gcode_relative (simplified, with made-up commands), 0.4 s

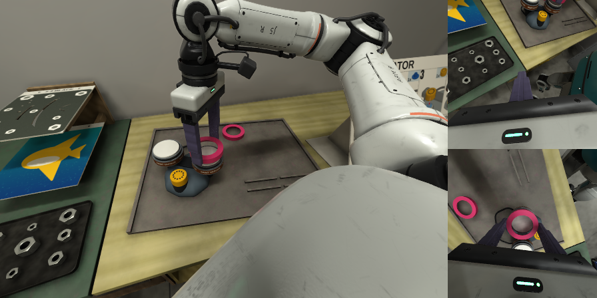R 384 -242 128, 1 0 -100, -40 91 0, 84. L 337 164 107, 19 -62 -76, -78 -56 26, 0. Base. Head -44 43. Camera 129 -58 412, 53 -51 -68, -69 -72 0

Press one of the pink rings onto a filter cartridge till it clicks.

T1 G91 G1 X-0.5 Y-0.3 Z-7.3 A0.0 B0.0 C0.0 S73.7
